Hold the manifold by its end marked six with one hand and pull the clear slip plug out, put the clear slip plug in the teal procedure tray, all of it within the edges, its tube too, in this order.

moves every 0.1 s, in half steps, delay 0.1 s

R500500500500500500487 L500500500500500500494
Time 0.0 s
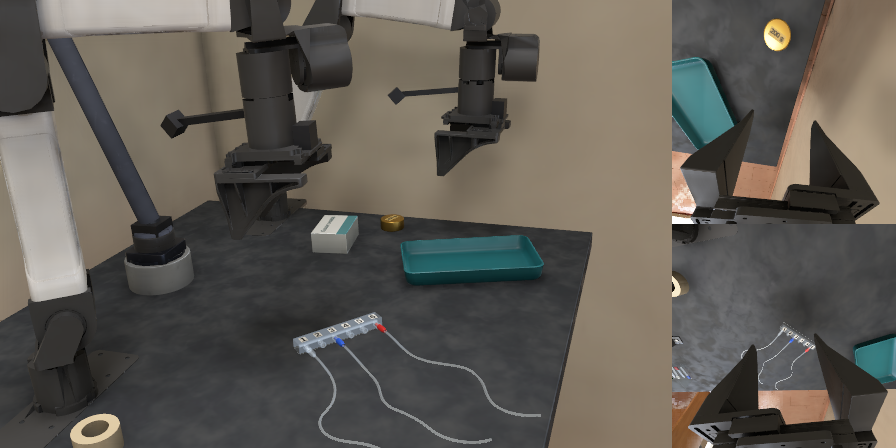C521 R469576440498600501530500595075 L541590531498600500530501595075

R503504497504502499500 L495502491501498502500
R506510492507506496484 L487504477499494504494
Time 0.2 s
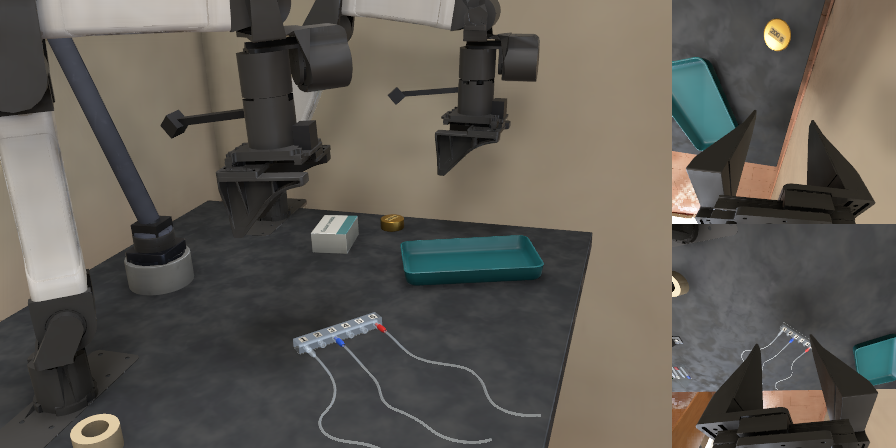C521 R469576440498600501531500595062 L540590531498600500530501595069

R514520483512512492500 L477506453500488508500
R521528475517520488487 L469506426499482511495
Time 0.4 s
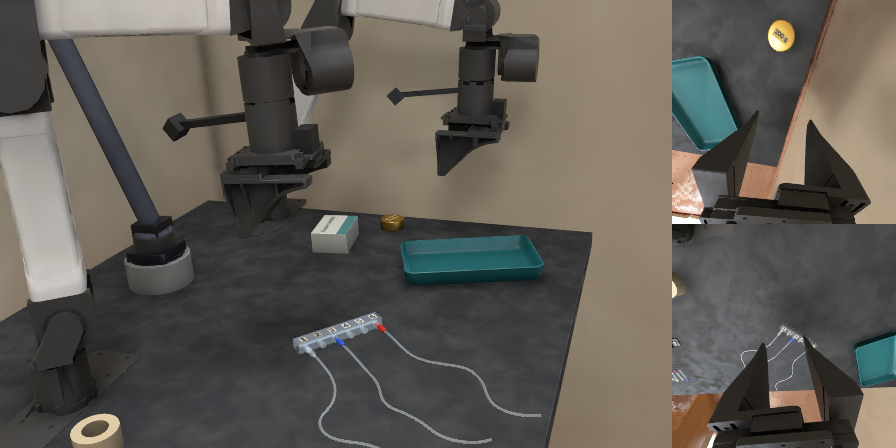C521 R470578439500600504534496594048 L539590527497600500527501596063

R530534468522524485500 L462508405499478511500
R534538462526528482486 L457510394499476511494
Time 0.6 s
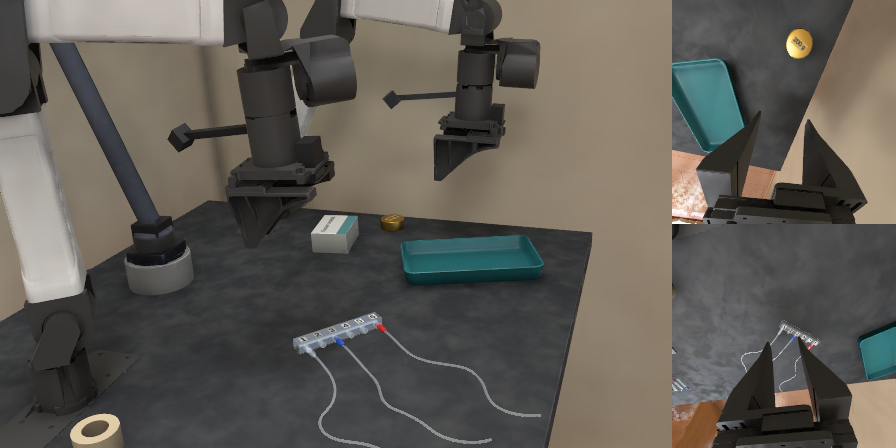C521 R473581436505599510541489590035 L535591519494600499520502598058

R536540460526528482500 L454510391499474511500
R535542458526528482496 L454508391497474511494
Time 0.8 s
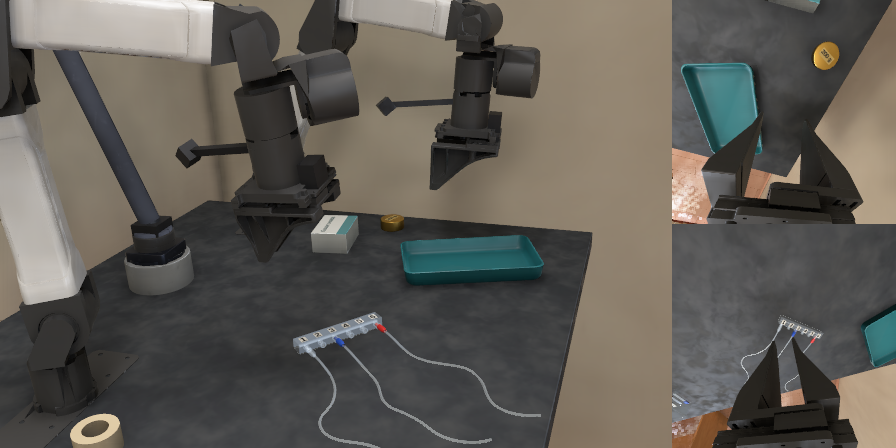C521 R476585432511598517549479585021 L531592509491600498512503599052

R535544458526528483500 L453508389495474510500
R533548458525528486500 L452508387494474508494
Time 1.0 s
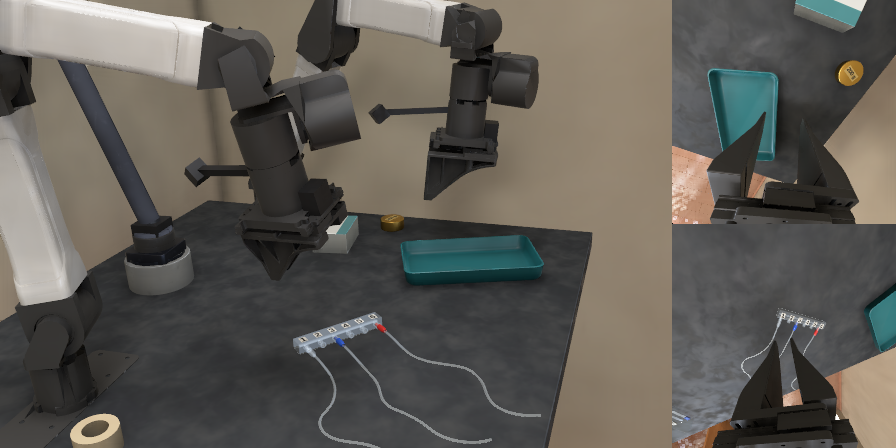C521 R480589428518595524555470578017 L527592499489599496504505600046

R532552461521526487500 L453510383494474508500
R529556464517522488500 L456510380492474509494
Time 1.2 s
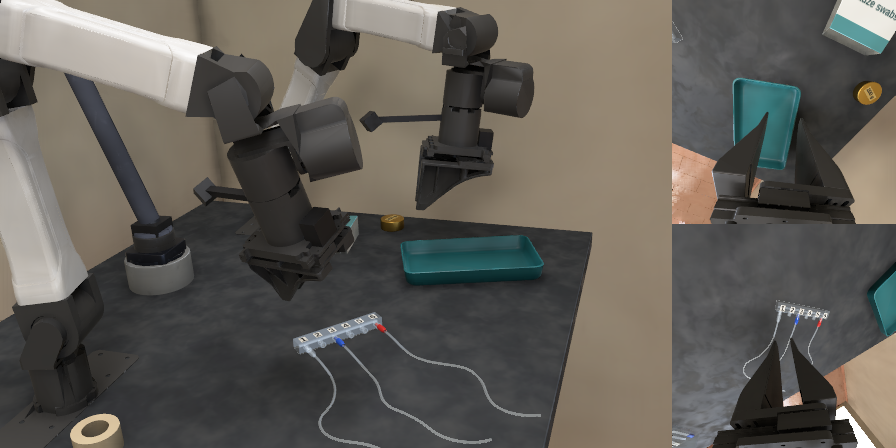C521 R483594425525593528561463570017 L522593489487599493495506600040

R522552470512518492500 L459510381493474511500
R514544479510512497500 L458510383493474511495
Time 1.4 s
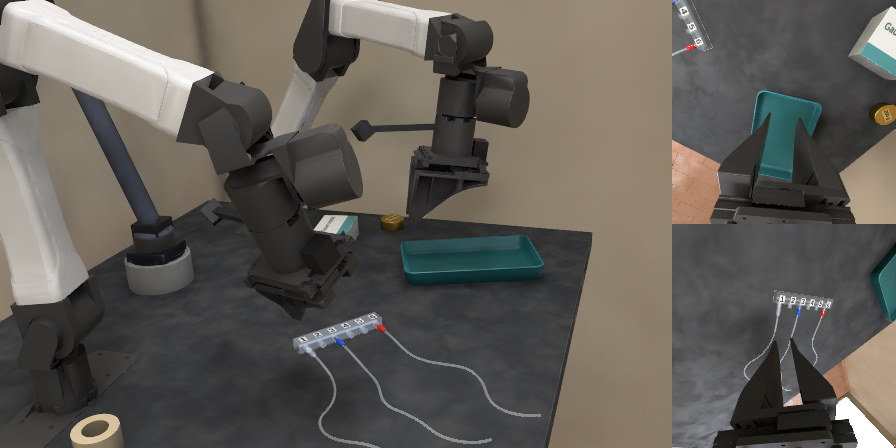C521 R486598421530591530563458565017 L518594478485598490486508599034

R507528487506508500500 L456510386493474511500
L452510387493476513500
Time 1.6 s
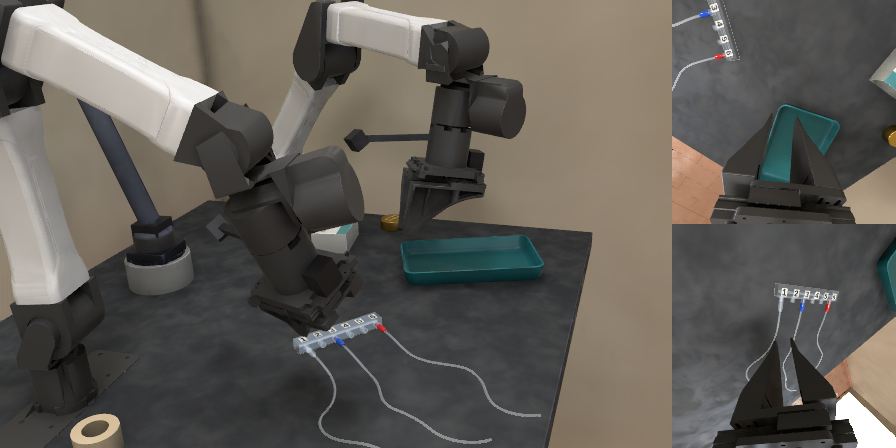C521 R487601420531590531565456563017 L515594468483598487478509597029

R500510500 L452512391494476514500
R499508503 L451518396497476516500
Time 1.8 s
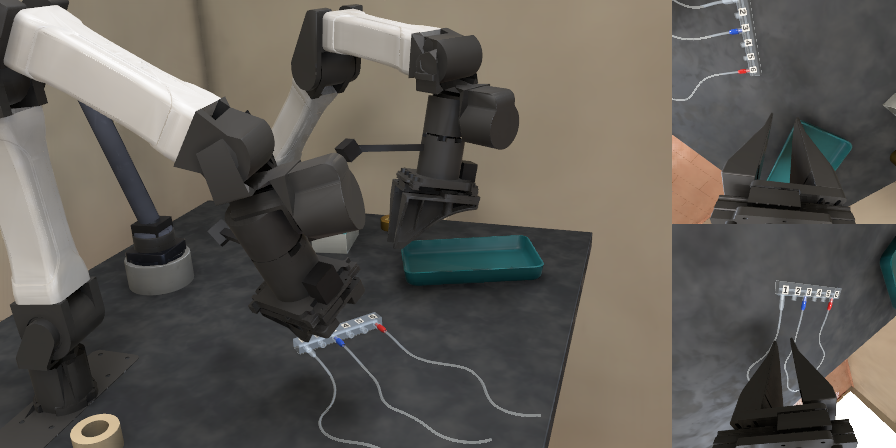C521 R487601420531590530565456563017 L511595458481597483470511595029

L454528412503474516500
L461538435510476518497
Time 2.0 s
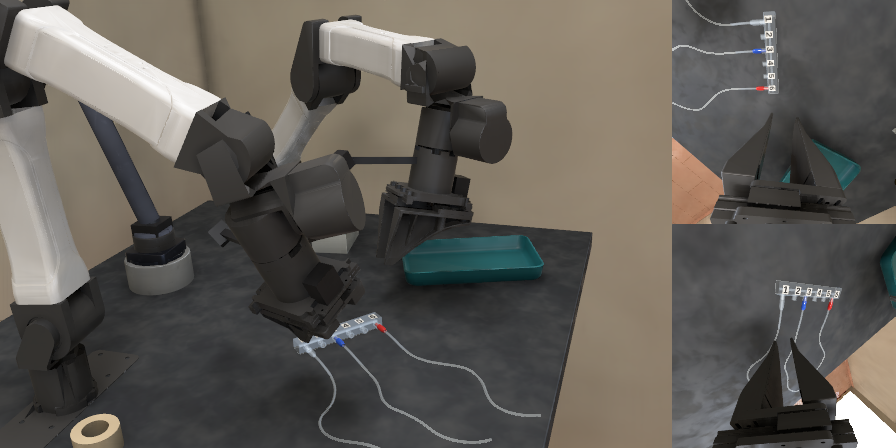C521 R487601420531590530565456562017 L506597450478596481462509592029

L468540458514480517500
L477534474512486513500
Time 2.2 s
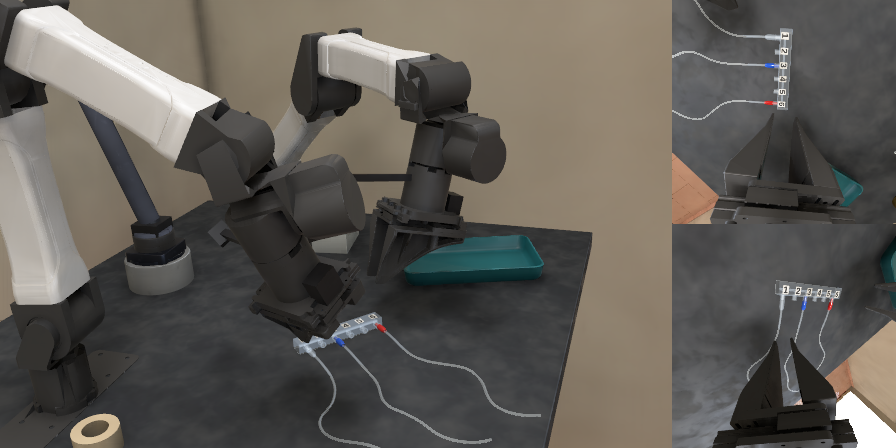C521 R487601420531590530565456562017 L504601445474595483455503589026

L487524485509490508500
hold
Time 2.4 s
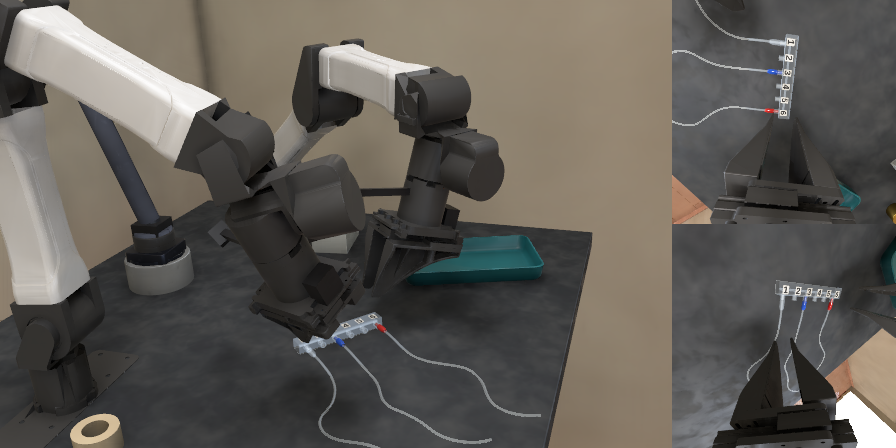C521 R487601420531590530565456562017 L503603444473595485452500588026

hold
hold
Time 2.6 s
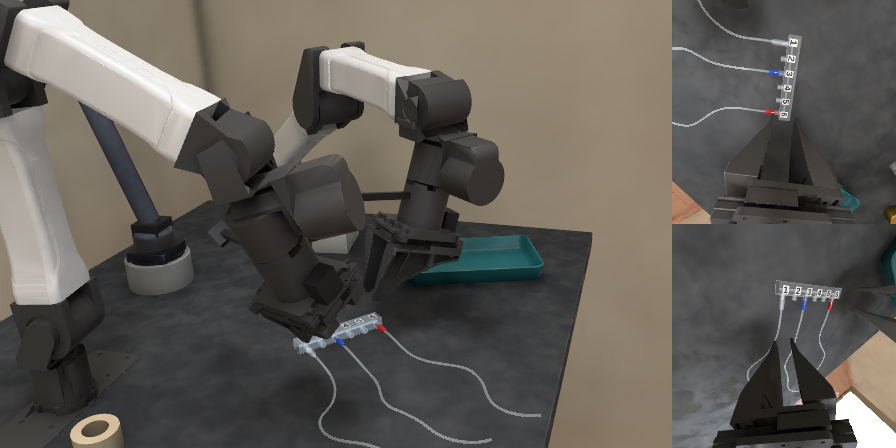C521 R487601420531590530565456562017 L503603444473595485451500587026

R500502506505504496500 L497504497499496503500
R501500510508508493500 L499504496495494504500
R503498518510510491500 L496512499495490506500
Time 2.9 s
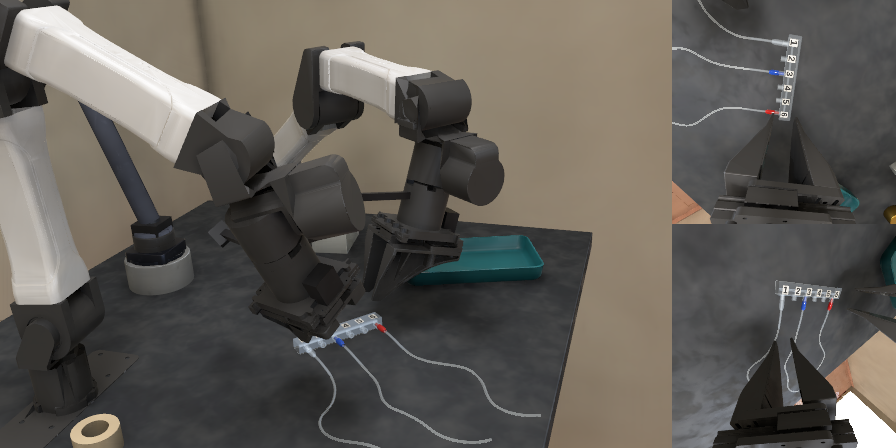C521 R487602420532589531565455561017 L503603443473595484450500587026

R507496521512510490500 L496512501495488506500
R507500517508508491500 L500506500493486504500
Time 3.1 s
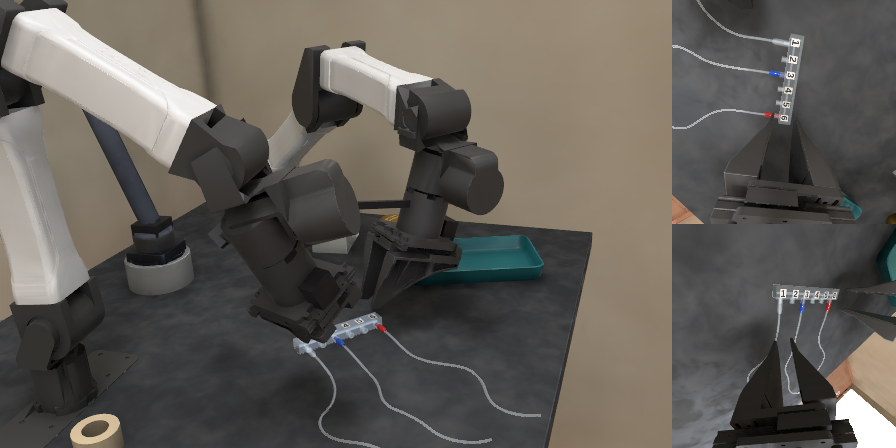C521 R487602422535588533566452558017 L502607444471595484448499585026

R504506513505504496500 L502500499
L504498499
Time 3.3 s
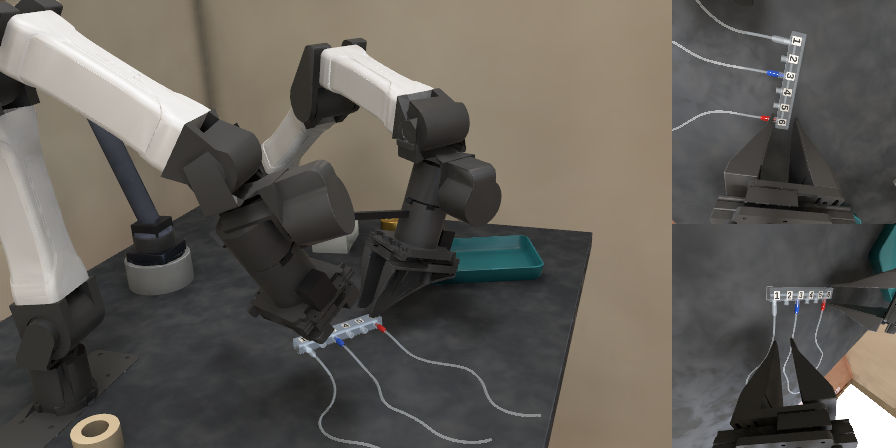C521 R488602423538586533567450555017 L502609444471594482445498583026

R500502508 L503498497496496501500
hold
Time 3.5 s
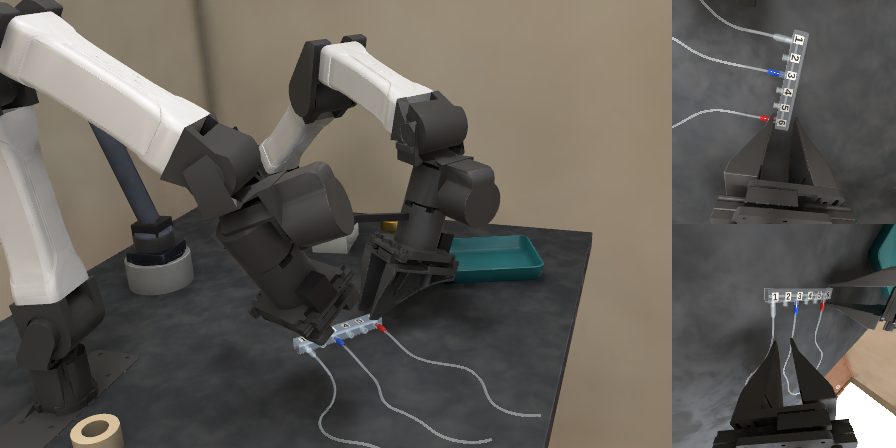C521 R488603423538586534567449555017 L502610444471594482444499583026

hold
hold
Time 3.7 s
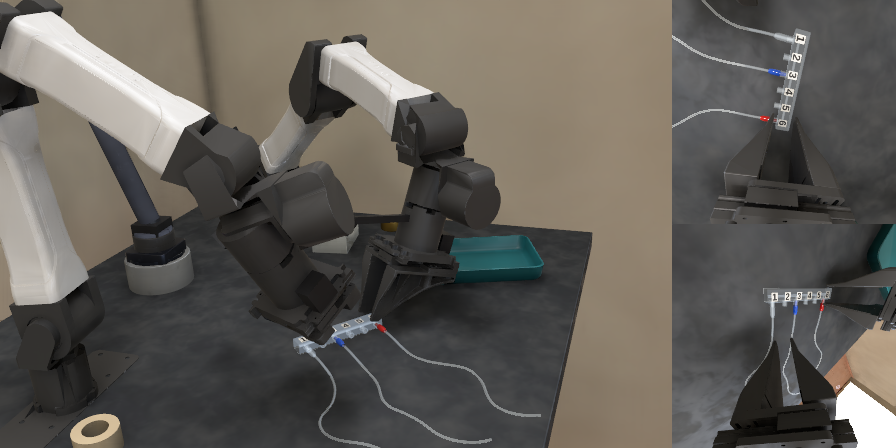C521 R488603423538586534567449555017 L502610444471594482444499583026

L503492501496498501500
L505494503496500501500
L507498502
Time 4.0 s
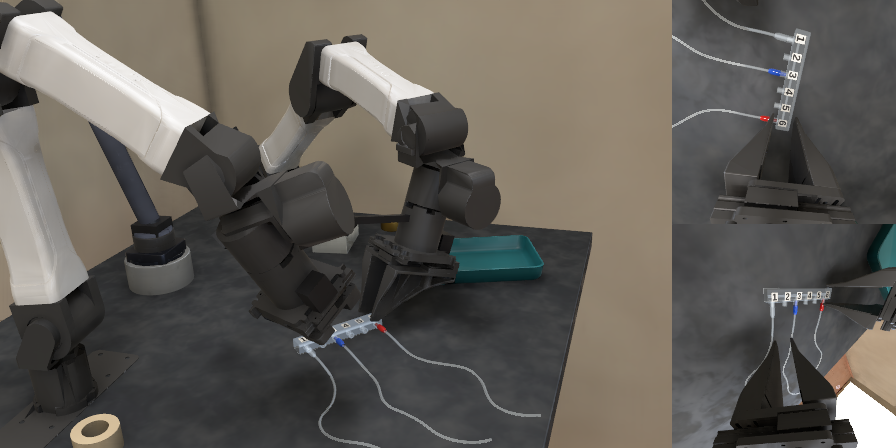C521 R488603423538586534567449555017 L502611445471594482444499583026

L506502500496502499500
L504510499
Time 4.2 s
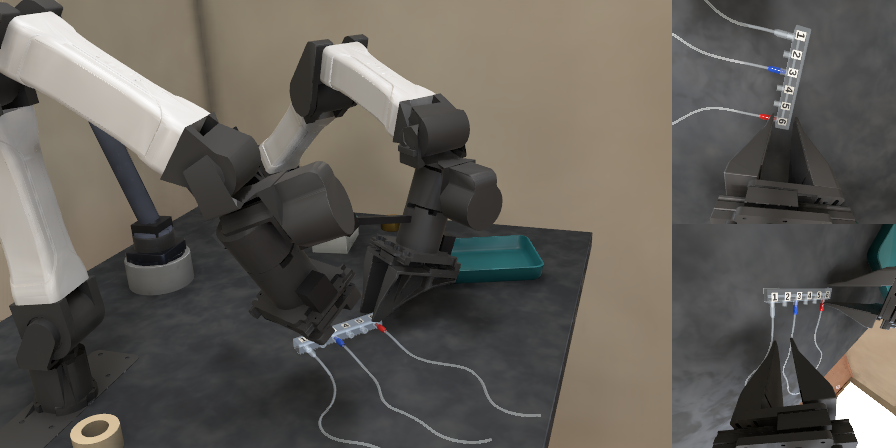C521 R488603423538586534567449555017 L503611445471594481444499583026

L501516502499500503500
L499516504
